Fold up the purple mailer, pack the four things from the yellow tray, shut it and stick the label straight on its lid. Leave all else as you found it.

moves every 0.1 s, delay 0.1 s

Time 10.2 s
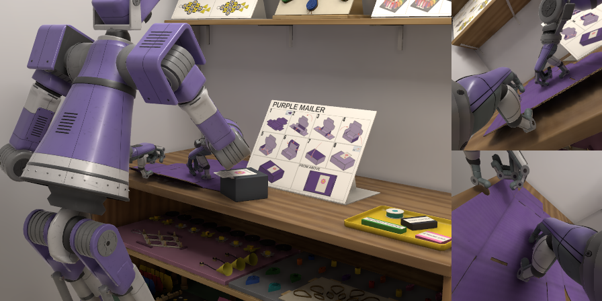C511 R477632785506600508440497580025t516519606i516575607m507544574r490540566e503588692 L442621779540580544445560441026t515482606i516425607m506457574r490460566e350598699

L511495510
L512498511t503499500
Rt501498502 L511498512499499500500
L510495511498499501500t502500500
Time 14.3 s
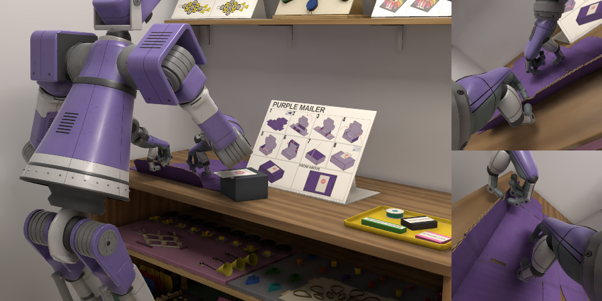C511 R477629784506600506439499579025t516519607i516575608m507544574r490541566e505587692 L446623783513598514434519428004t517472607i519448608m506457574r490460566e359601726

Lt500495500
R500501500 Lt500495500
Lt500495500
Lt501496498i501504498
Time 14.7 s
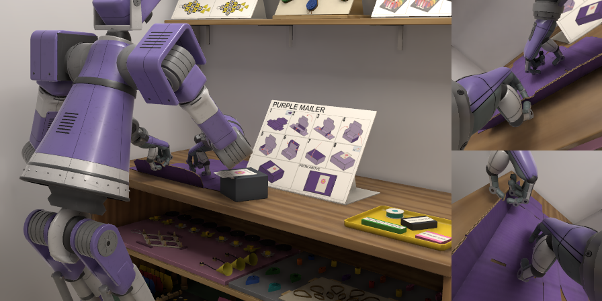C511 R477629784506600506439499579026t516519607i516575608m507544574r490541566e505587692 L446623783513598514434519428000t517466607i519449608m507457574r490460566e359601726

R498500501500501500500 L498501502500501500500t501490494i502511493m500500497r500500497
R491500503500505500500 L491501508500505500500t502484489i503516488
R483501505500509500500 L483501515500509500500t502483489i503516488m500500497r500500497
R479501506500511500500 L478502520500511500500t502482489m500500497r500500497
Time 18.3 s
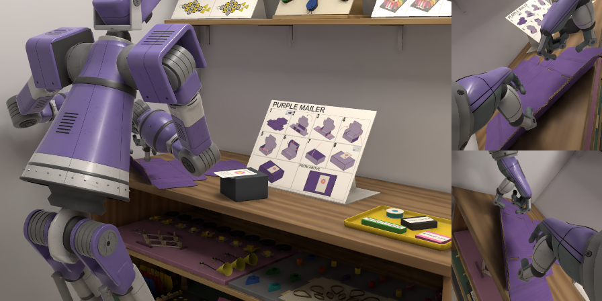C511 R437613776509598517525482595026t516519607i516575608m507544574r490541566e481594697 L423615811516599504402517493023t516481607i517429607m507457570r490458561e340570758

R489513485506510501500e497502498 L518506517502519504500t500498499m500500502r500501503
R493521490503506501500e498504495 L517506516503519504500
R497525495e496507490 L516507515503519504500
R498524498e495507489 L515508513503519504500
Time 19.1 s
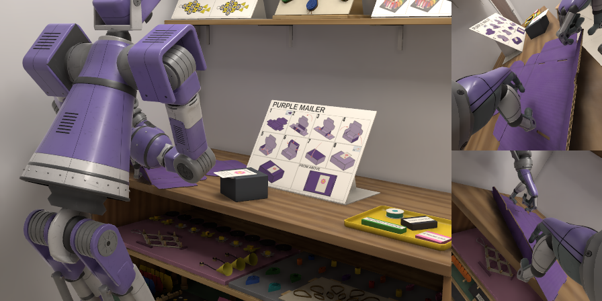C511 R433624770511597524540474588026t516519607i516575608m507544574r490541566e478597692 L436622822509600502410507543025t516481606i516425607m507457574r490459566e373570773

L502527502
L500519501
L500514500
L500512500
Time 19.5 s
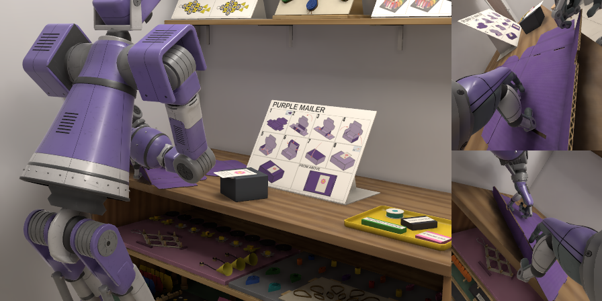C511 R432624770511597524540474588026t516519607i516575608m507544574r490541566e478598692 L437632823508600503411506544025t516481606i516425607m507457574r490459566e380571773

L500513499t500501501
hold
Lt500502501
L500512498
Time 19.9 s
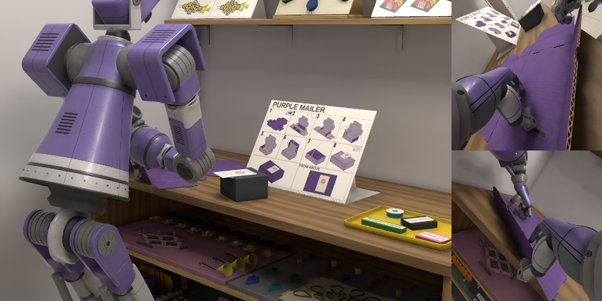C511 R432624769510597524540474588026t516519607i516575608m507544574r490541566e478597692 L437632824508600504410505544024t517480605i516425607m507457574r490459566e380571773

Lt499503502
hold
R501499503 Lt499504502
R502499504 Lt498504502
hold
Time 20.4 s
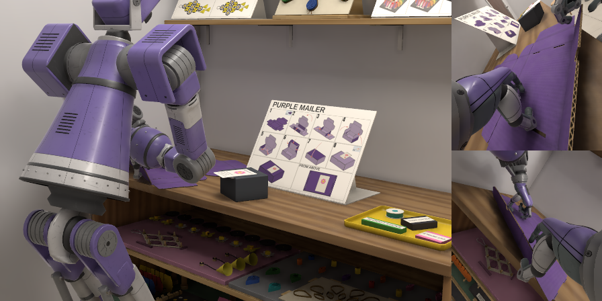C511 R432624769511597524540474588026t516519607i516575608m507544574r490541566e478598692 L437632824507600505410504544025t517481606i516425607m507457574r490459566e380571773

hold
Lt498503502
hold
R504501503
R513501505499499500500
R519500507499495500500 Lt498503502
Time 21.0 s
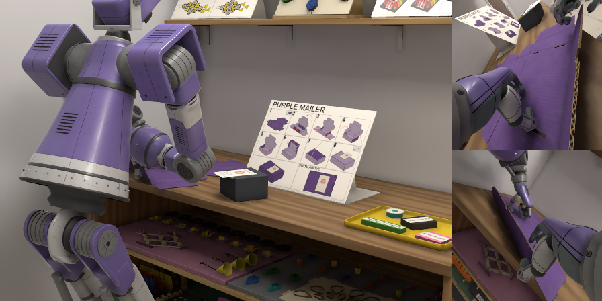C511 R433624770511597524540474588026t516519607i516575608m507544574r490541566e478597692 L437632824507600505410504544025t517481606i516425607m507457574r490459566e380571773

R518497511500488500500
R515494514501483499500
R511493515502482499500e531488502
R508494516504482500500e529487503 Lt497503502
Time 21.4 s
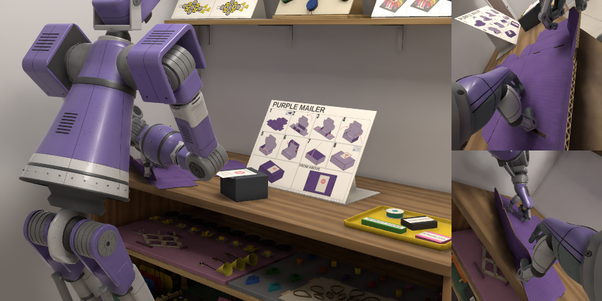C511 R440623773508596525526474593026t516518607i516575608m507544574r490541566e488595691 L437632824507600505410504544025t517481606i516425607m507457574r490459566e380571773

R506494518505482500500
R504495520505482500500
R501495522506483501500
R497495524507483501500
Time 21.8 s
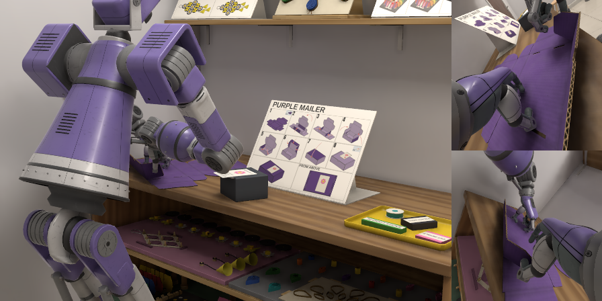C511 R442620780502595532502468595026t516518607i516575608m507544574r490541566e499590693 L437632824507600505410504544025t516481606i516425607m507457574r490459566e380571773

R493497524507484501500 Lt497504503
R489499524507485502500
R486501522507487502500
R483504520506488502500e495494512
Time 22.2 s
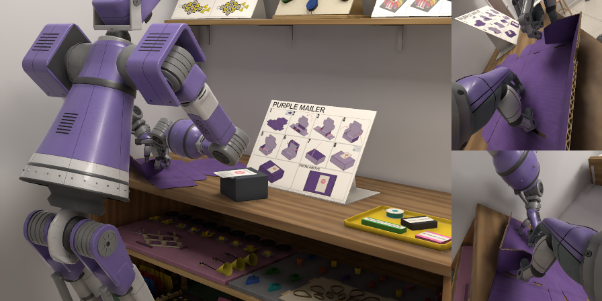C511 R439618789492591541481458589026t516518607i516575608m507544574r490541566e503585696 L437632824507600505410504544026t516481606i516425607m507457574r490459566e380571773

R479507517505490502500t500501499e490497512
R477508514504493502500e485501510
R478509509
R483508506501499501500
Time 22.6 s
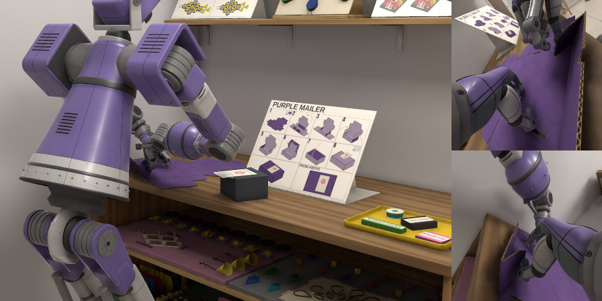C511 R430620796484587546470451582025t516519606i516575608m507544574r490541566e499584701 L437632824507600505410504544026t516481606i516425607m507457574r490459566e380571773

R491505503t501500500
hold
hold
hold
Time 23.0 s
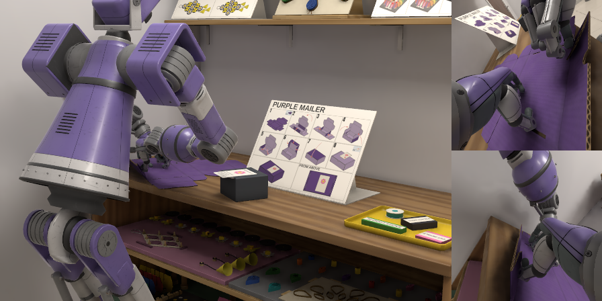C511 R426622797482587547469450581025t516519606i516575608m507544574r490541566e494586702 L437632824507600505410504544025t516481606i516425607m507457574r490459566e380571773

hold
Rt501499501
R501503502
hold
Rt500500501
hold
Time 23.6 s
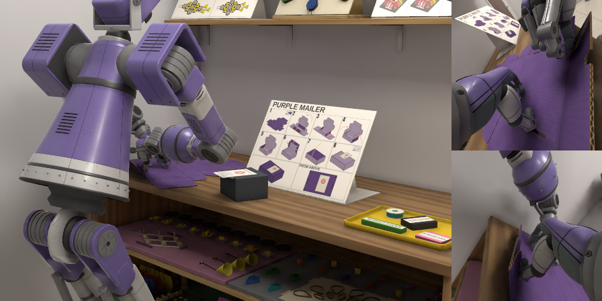C511 R426622797482587547469450581026t517519606i516575608m507544574r490541566e494586702 L437632824507600505410504544025t516481606i516425607m507457574r490459566e380571773

hold
R506490505
R513477507t500499500
R520466506499500499500
R525468503498500498500 Lt497505503
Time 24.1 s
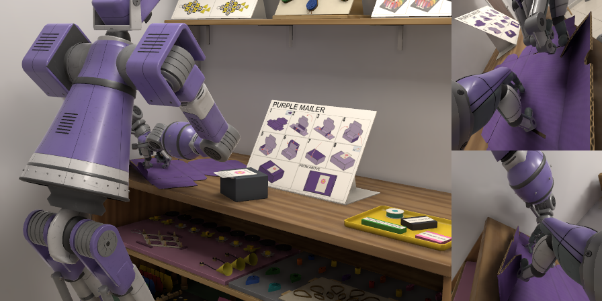C511 R428617798482587547469450581026t517518607i516575608m507544574r490541566e497583703 L437632824507600505410504544025t516481606i516425607m507457574r490459566e380571773

R534482496494501494500e531472504
R542500489491502490500e532472499
R545511485490502488500e530476495
R547515484489503488500e527479492
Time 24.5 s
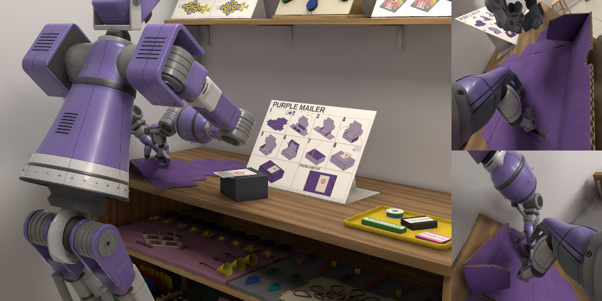C511 R442609796490591541467458584026t517518607i516575608m507544574r490541566e510573704 L438632824507600505410504544026t516482607i516425607m507457574r490459566e380571773

R546516484489503489500e524480491
R546515485489502488500e521481491
R545518485489502488500e518483492
R541520486489502489500
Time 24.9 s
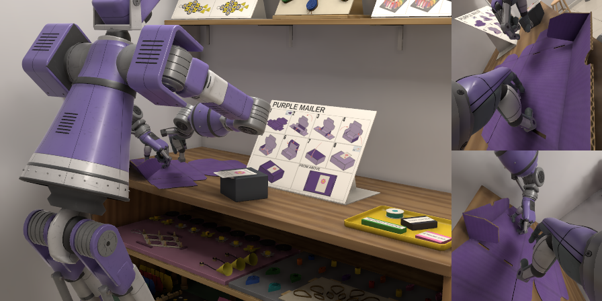C511 R462615788508596528464477591026t517518607i516575608m507544574r490541566e520565700 L438632824507600505410504544026t516482607i516425607m507457574r490459566e380571773

R530524489492502492500
R519528493496501496500
R509529496 Lt498504502
R504526498499500499500
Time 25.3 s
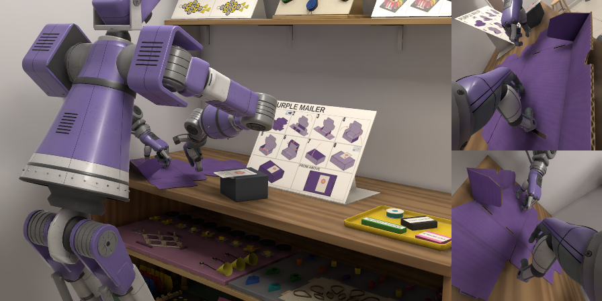C511 R475625782519597517465491593026t517518607i516575608m507544574r490541566e524563697 L438632823507600505410504544026t516482607i516425607m507457574r490459566e380571773

R501516500
hold
hold
hold
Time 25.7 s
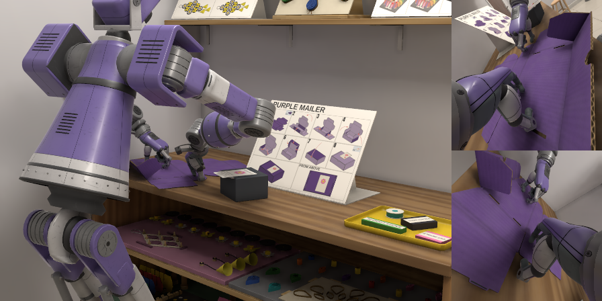C511 R476631781520597516465492593026t517518607i516575608m507544574r490541566e522566696 L438632824507600505410504544026t516482607i516425607m507457574r490459566e380571773

R500501503500500501500
R499502503
R499504504 Lt498504502
R499506504
R498505507
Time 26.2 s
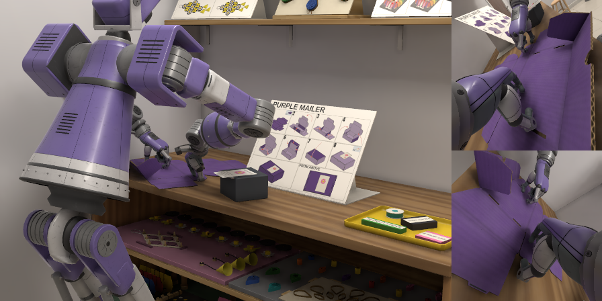C511 R476632782519597517465491593026t517518607i516575608m507544574r490541566e522567696 L438632824507600505410504544026t516482607i516425607m507457574r490459566e380571773

R497503509t500501500
R498500508t500501500 Lt499504502
R500497505
R501497500
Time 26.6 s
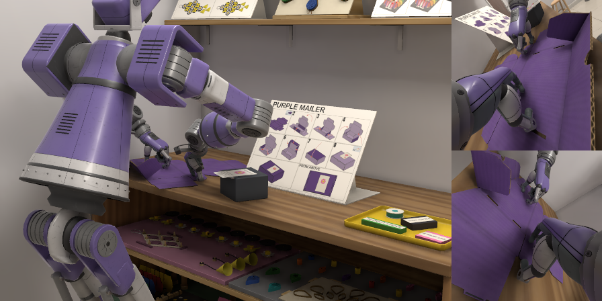C511 R475632783520597516465492593028t516517607i516575608m507544574r490541566e521567698 L438632823507600505410504544026t516482607i516425607m507457574r490459566e380571773

R502499496
R502504496t500502499
R502507500
R499506506t501500500e497500504
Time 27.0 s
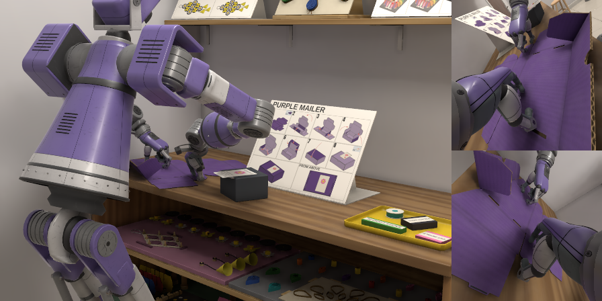C511 R476632782519597517465491593025t516519606i516575608m507544574r490541566e522567696 L438632824507600505410504544026t517482607i516425607m507457574r490459566e380571773

R497503509501501500500t500499500e496500506
R498501507508501499500 Lt500503502
R499498504517501499500
R500497502521502499500t501502500
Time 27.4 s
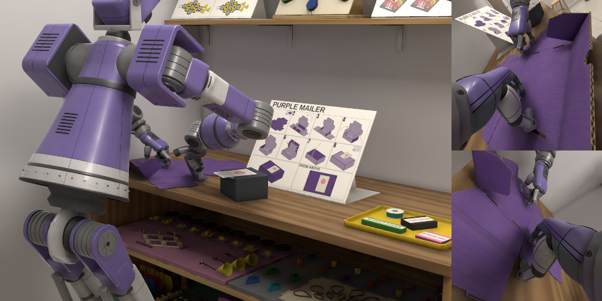C511 R475632783521595523465485593028t516517607i516575608m507544574r490541566e521568696 L438632824507600505410504544026t516482606i516425607m507457574r490459566e380571773

R500495501522503498500 Lt500503502
R500494501522503498500
R500492501522504498500t501503499
R499489503519504499500
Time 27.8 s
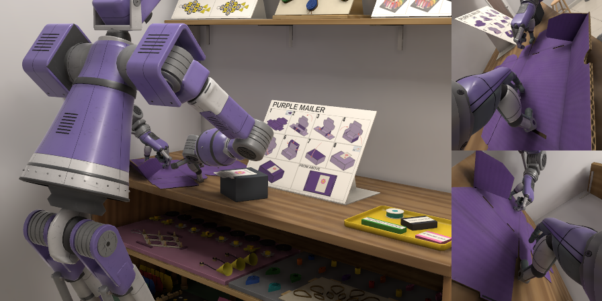C511 R476629784524583550468459585028t516516608i516575608m507544574r490541566e519580684 L438632824507600505410504544026t516482606i516425607m507457574r490459566e380571773

R498487505515503499500t501504498
R497486507510502500500e494506497 Lt501502502
R497488509e498499504
R496490511501500500500
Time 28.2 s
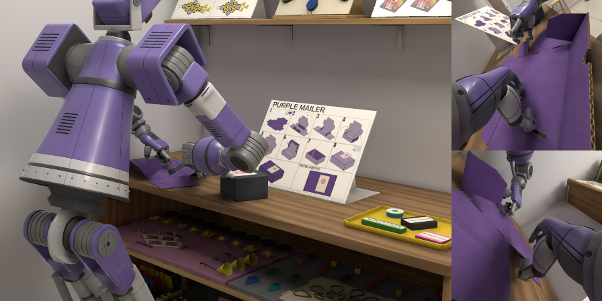C511 R476623785527573562471444578025t515520606i516575608m507544574r490541566e515586677 L438632824507600505410504544026t516482606i516425607m507457574r490459566e380571773

R495491512t502501500
R496493512
R496494512 Lt501503502
R496496513t501500501
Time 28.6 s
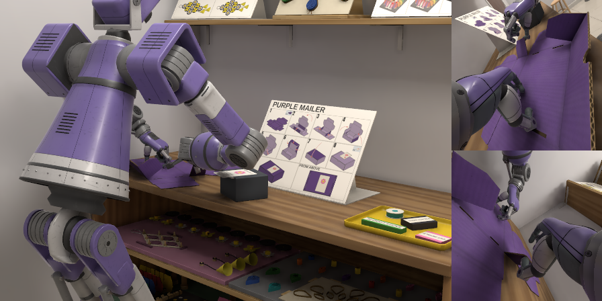C511 R474619789527573563471444578024t517520606i516575608m507544574r490541566e514585681 L438632824507600505410504544026t517481606i516425607m507457574r490459566e380571773

R496498514
R495499515501500500500t500499501
R495499516502500500500
R494499518
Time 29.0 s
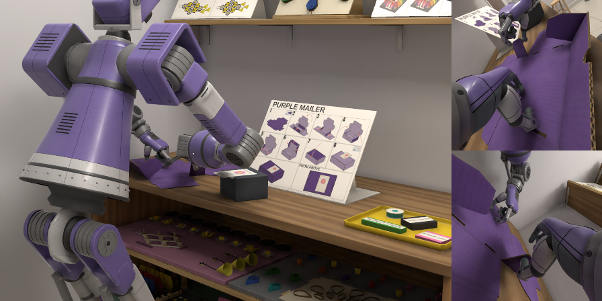C511 R472618794527572563471443577025t517519607i516575608m507544574r490541566e512585685 L438632824507600505410504544026t517481606i516425607m507457574r490459566e381571773

R494500519t499500500
R493502520
R493505520
R494507520e487500516
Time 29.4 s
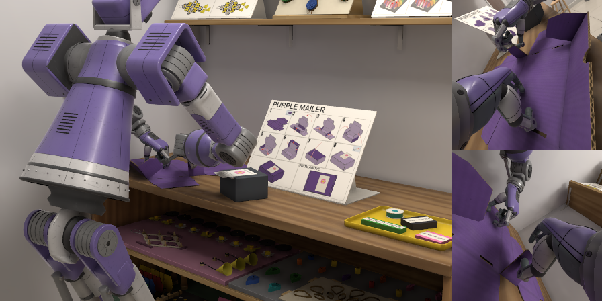C511 R469618802527572564471443577026t516519607i516575608m507544574r490541566e508585691 L438632824507600505410504544026t517482606i516425607m507457574r490459566e381571773

R494510519499500500500e488498516
R494514517492498501500
R495516515484497501500
R496517513480496501500
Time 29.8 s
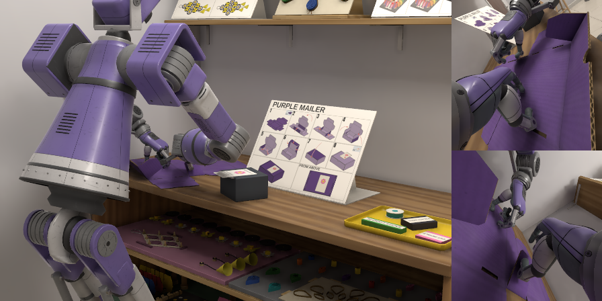C511 R467622808526576559470448580025t516519607i516575608m507544574r490541566e503584698 L438632824507600505410504544026t517482606i516425607m507457574r490459566e380571774

R497516510481496501500
R499510505489498501500t500499500
R500504503495499501500t500499499
Lt500503503
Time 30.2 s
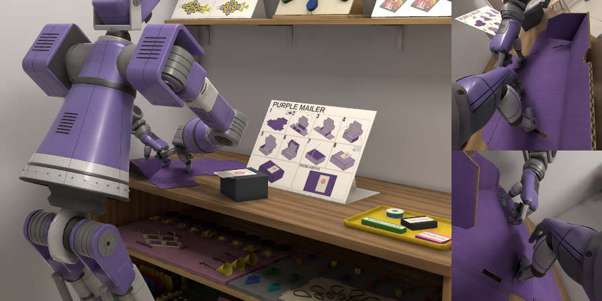C511 R465628811523587543467465588026t516519606i516575608m507544574r490541566e503575708 L438632824507600505410504544026t517482606i516425607m507457574r490459566e380571773

hold
Rt501499500
R500499502499500500500t502499500
R500487505495500501500
R499474507490499501500
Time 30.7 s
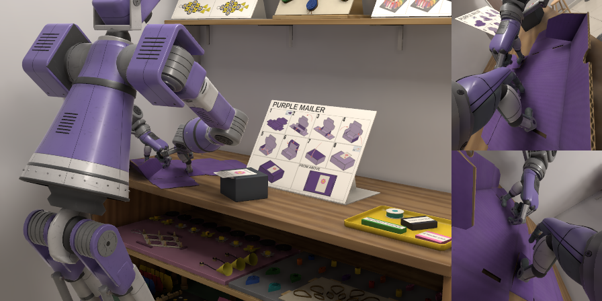C511 R465627811523588542467466588026t517518606i516575608m507544574r490541566e503574709 L438632824507600505410504544026t517482606i516425607m507457574r490459566e380571773

R499467505485498501500t499500500e509455523
R499467499482498502500
R500474488484499503500
R499483477488500505500
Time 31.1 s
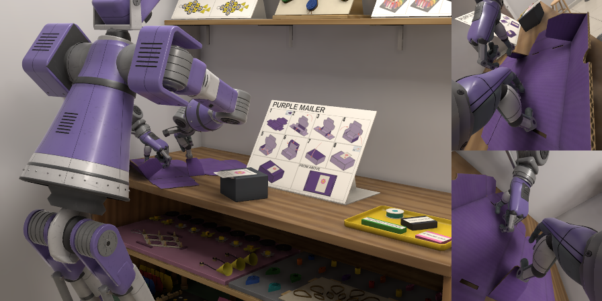C511 R465615811521594526466482592026t517518606i516575608m507544574r490541566e506559716 L438632824507600505410504544026t517481606i516425607m507457574r490459566e381571773

R498494464493501507500
R497501453495502508500
R496505448496502508500e528509470
R496505448497502508500e526508468
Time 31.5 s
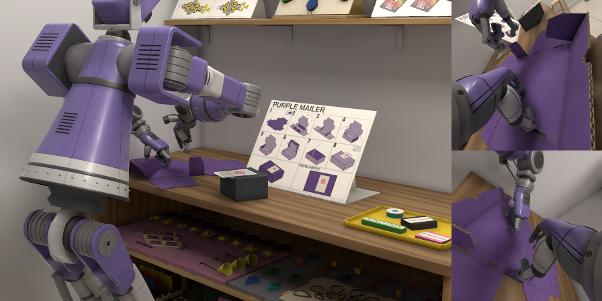C511 R464611796512598514468490594026t516518606i516575608m507544574r490541566e515556710 L438632824507600505410504544026t517481606i516425607m507457574r490459566e381571773

R495506448497502508500e523510466
R496508448496503508500e520512465
R498515455497502507500e515514467
R499524463498501506500
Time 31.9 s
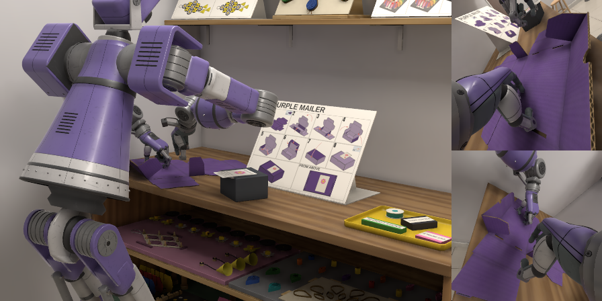C511 R461613773502599510472491595026t516518606i516575608m507544574r490541566e525561697 L438632824507600505410504544026t517481606i516425607m507457574r490459566e381571773

R501532474
R503535483
R504532489499500500500
R504526492
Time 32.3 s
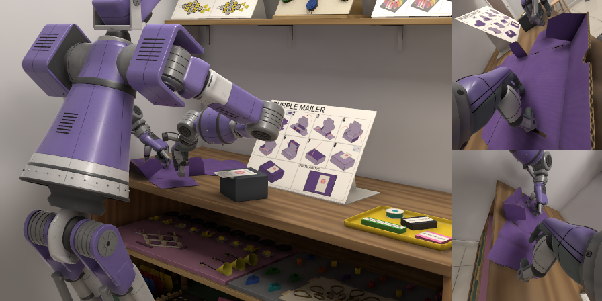C511 R461624761496600509473490596026t516518606i516575608m507544574r490541566e527568685 L437632824507600505410504544026t517481606i516425607m507457574r490459566e380571773

R502516496 Lt500504503
hold
hold
hold
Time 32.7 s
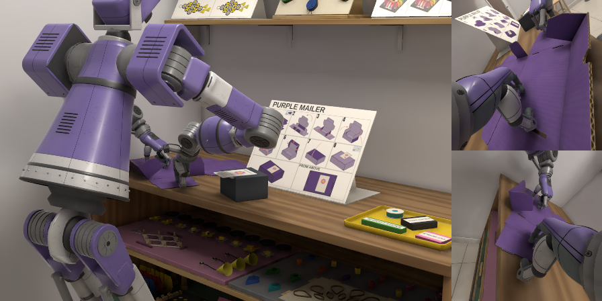C511 R462631758497600508473491596026t516518606i516575608m507544574r490541566e527571682 L438632824507600505410504544026t517482606i516425607m507457574r490459566e380571773

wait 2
Re496509494 Lt500503503
Re490521486
Re485528481
Re482529480
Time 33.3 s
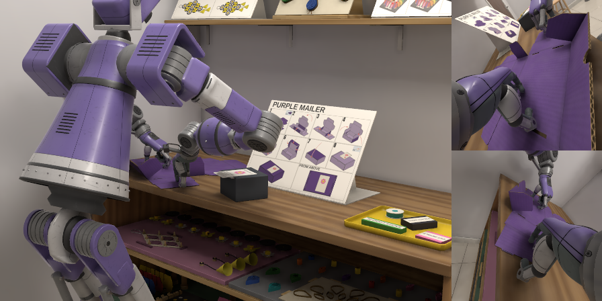C511 R462631758496600508473491596026t516518606i516575608m507544574r490541566e525575680 L438632824507600505410504544026t517482606i516425607m507457574r490459566e380571773

Re480527481
R500501502e477528482
Re474527483
Re471526483
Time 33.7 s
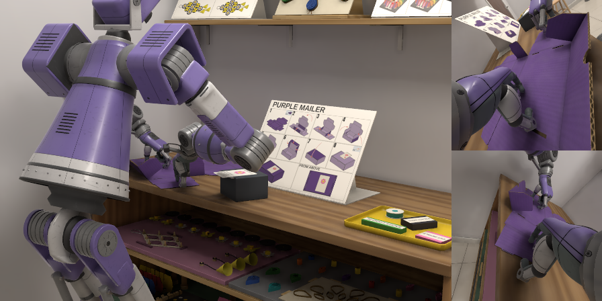C511 R462631758496600508473491596026t516518606i516575608m507544574r490541566e517586672 L438632824507600505410504544026t517482606i516425607m507457574r490459566e380571773

Re469525484
Re473519488
R500501501
Lt500503503
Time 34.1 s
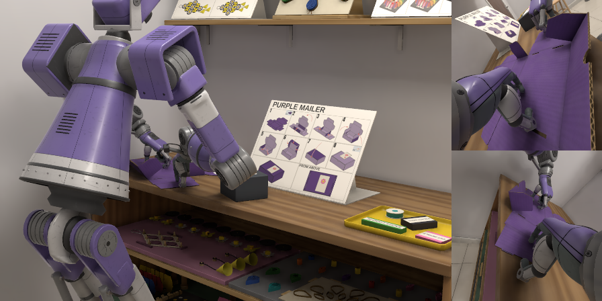C511 R462631758496600508473491596026t516518606i516575608m507544574r490541566e505596666 L438632824507600505410504544026t516482606i516425607m507457574r490459566e380571773

hold
hold
R503502504
R505503506500499500500
R504505506
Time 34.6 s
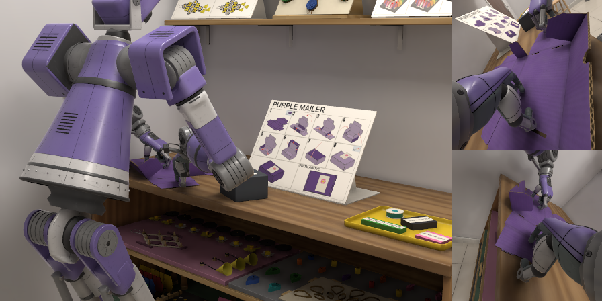C511 R462631759497600508473491596026t516518606i516575608m507544574r490541566e504596666 L438632824507600505410504544026t516482606i516425607m507457574r490459566e381571773

R501506504
R498504506
R497502509
R498500508
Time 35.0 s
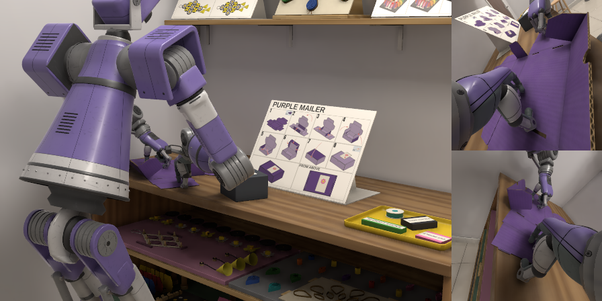C511 R463633760496600508472491596026t516518606i516575608m507544574r490541566e504596667 L437632824507600505410504544026t516482606i516425607m507457574r490459566e381571773

R499497505t501502500
R501497500
R502499496t501504499
R502504496t500503499
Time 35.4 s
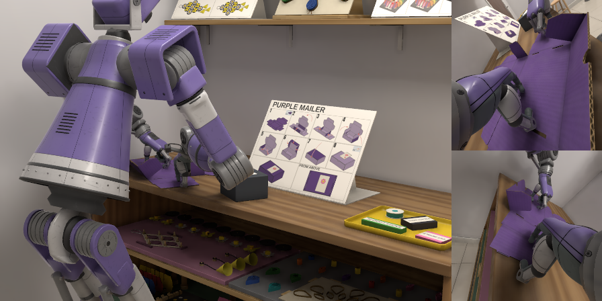C511 R463632761497600508472491596028t517517607i516575608m507544574r490541566e504596668 L438632824507600505410504544026t516482606i516425607m507457574r490459566e381571773

R501506500t499501500
R499505506t499499500
R497502509501499500500
R498500507507500500500
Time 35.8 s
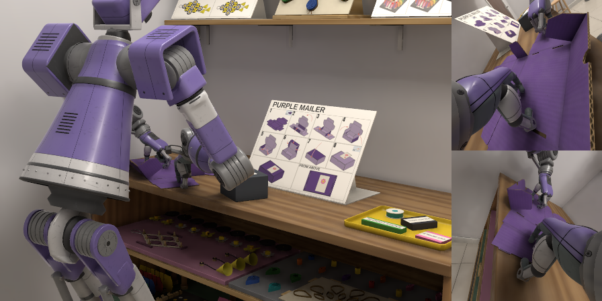C511 R463633760496600509472491596026t516519606i516575608m507544574r490541566e504596667 L437632824507600505410504544026t516481606i516425607m507457574r490459566e381571773

R499498504515501501500
R500497502520501502500t500503499
R500495502521501502500t500504499
R500493502521502503500
